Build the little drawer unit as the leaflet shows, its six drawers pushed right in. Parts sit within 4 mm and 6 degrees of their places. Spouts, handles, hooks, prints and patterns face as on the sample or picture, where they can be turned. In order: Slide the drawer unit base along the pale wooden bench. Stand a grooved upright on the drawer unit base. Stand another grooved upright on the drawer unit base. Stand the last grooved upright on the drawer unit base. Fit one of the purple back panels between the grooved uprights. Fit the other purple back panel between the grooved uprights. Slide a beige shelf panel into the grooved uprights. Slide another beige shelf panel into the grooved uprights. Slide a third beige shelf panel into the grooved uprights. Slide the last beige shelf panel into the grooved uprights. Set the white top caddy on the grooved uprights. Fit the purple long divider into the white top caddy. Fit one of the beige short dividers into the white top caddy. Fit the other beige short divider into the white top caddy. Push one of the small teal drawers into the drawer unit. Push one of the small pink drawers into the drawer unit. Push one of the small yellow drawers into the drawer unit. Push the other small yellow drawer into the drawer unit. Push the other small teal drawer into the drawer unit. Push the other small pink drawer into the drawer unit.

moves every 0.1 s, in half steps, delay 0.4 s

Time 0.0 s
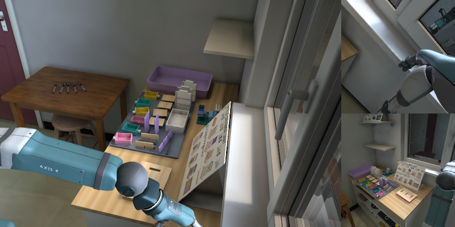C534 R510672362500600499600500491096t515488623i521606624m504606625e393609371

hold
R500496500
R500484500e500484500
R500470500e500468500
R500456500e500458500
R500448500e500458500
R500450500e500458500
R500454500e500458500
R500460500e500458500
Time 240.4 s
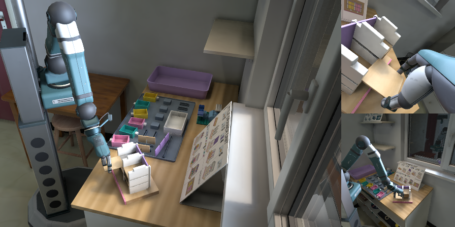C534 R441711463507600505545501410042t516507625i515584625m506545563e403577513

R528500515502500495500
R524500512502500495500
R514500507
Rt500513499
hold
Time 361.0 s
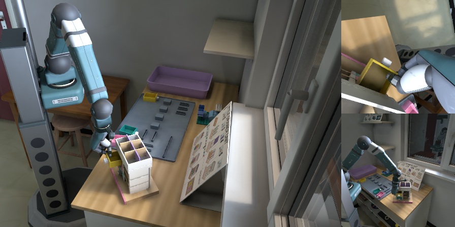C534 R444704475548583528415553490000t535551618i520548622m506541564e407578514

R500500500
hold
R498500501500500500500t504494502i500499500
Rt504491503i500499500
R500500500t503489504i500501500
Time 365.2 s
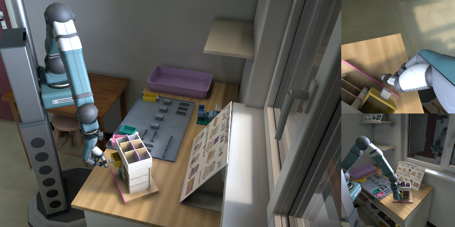C534 R439709464560579515427561469000t543543621i520549622m506541564e402578511

R516496508500498500500t503500499
R511498506500496500500t503500499
R508500503
R503500501
hold
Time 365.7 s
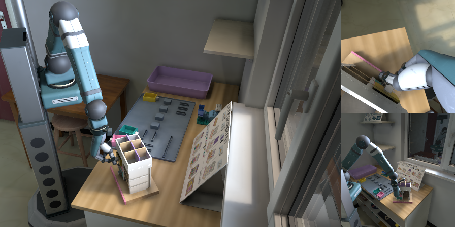C534 R447707467561578514428562469000t548543619i520549622m506541564e405577514

hold
R487498495500504500500
R471494493500508500500
R450482505500510500500
R440474523500508500500
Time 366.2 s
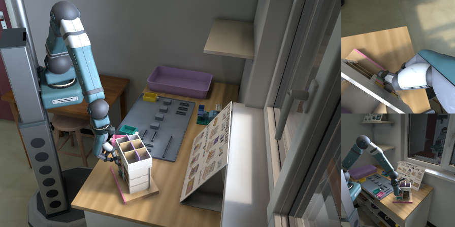C534 R449707468561578515428562468000t551543618i520549622m506541564e405577515

R449476530500506500500
R465484525500504500500
R484492513
hold
hold
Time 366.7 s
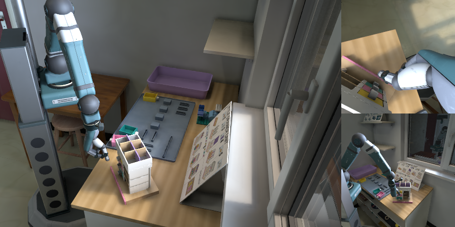C534 R438703470562578511426562473000t551543618i520549622m506541564e400573517

hold
R504502514500494500500
R509504531501488502500
R519510561501476502500
R528514588501462502500
R532516608501452502500
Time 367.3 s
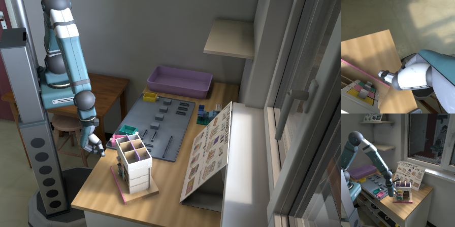C534 R435702473562578510426562474000t551543618i520549622m506541564e397570521

R536516617501446502500
R540518622502442504500
R540520624502438504500
R541520626501436502500
R541518626499434503500
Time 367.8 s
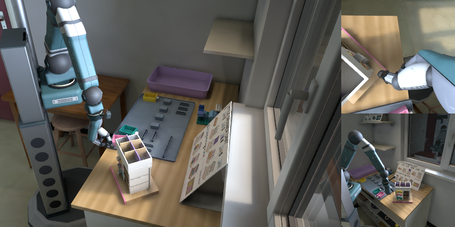C534 R440704491556579526435561455000t551543618i520549622m506541564e400569526

R542518623499434503500
R542518623499432503500
R541518626499432503500
R541518626499434503500
R542518628499434503500
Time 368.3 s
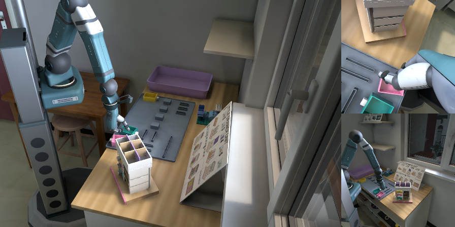C534 R449710525531580552468560427000t551543618i520549622m506541564e410569537

R543518629499434503500
R544520631499434503500
R544520631498438501500
R542518634500440500500
R540518633500442500500
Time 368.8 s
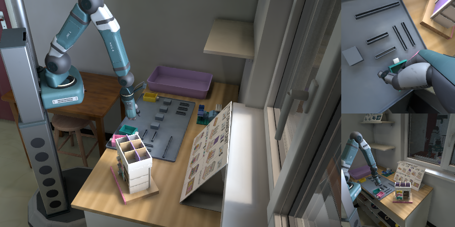C534 R459714557493580559515559421000t551543618i520549622m506541564e422573552

R540520633499444503500
R541520630499446503500
R538518623500452500500
R533514610500460500500
R522510580500472500500
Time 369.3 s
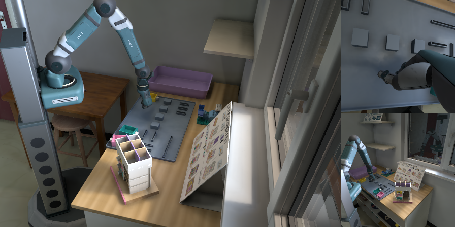C534 R468720591461580545554560441000t551543618i520549622m506541564e431582572

R516508550500482500500
R509504522
R503500507
hold
hold
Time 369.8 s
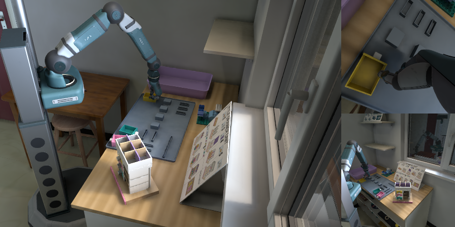C534 R476724620445580525572561466000t551543618i520549622m506541564e435594589

R504512498501500497500
R506524498
R504530498
R502528499
R500518500
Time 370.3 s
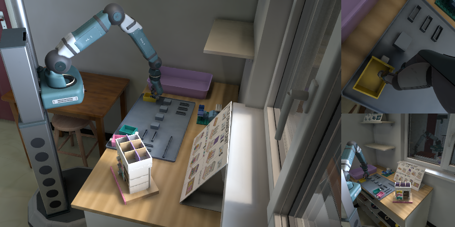C534 R477724623444580523573561469000t551543618i520549622m506541564e436595591

hold
hold
R499500498
hold
hold
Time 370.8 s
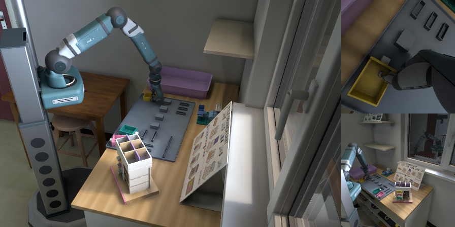C534 R478731623445580523574560469000t551543618i520549622m506541564e438600592

Rt488509499
hold
Rt489508499
Rt491503500
Rt489502500
Rt489502500
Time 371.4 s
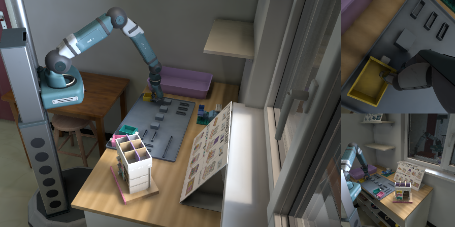C534 R478731623445580524574560469000t545547618i520549622m506541564e438600592

Rt489502500
Rt489502501
Rt489503501
hold
hold
